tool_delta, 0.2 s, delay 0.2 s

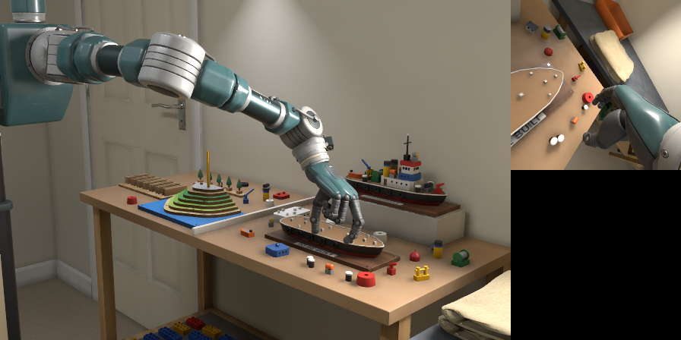R 155 388 1191, -16 98 -10, 82 7 -57, 59, tips 15 10 124, 24 84 126, 7 84 126, -10 40 66, -21 39 59. Base. Camera 1279, 0 21 98, 100 0 0

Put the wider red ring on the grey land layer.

R498535497492527540501t500499500i500500500m500500500r500500499l500500499
